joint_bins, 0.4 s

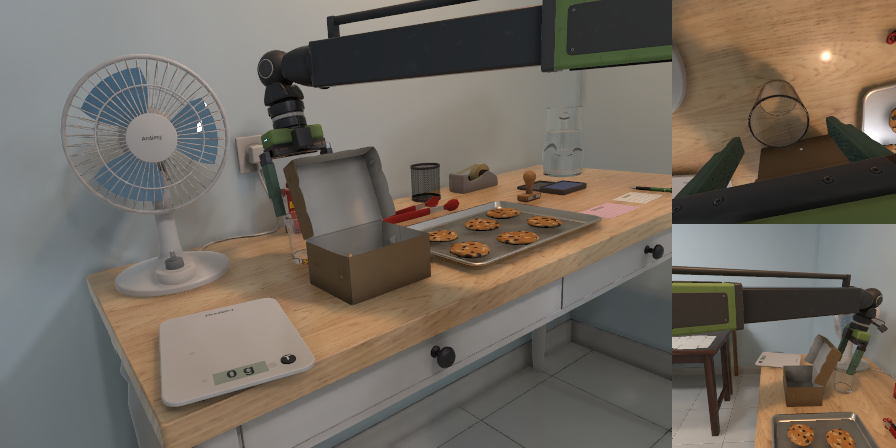R joints -25 350 6 -103 26, 770 373 113, -26 0 -97, 0 -100 0, 110. Torso joints 660. Camera -15 811 308, 82 -52 -26, -55 -83 -9

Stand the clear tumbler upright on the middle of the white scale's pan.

128 128 128 128 128 255 99
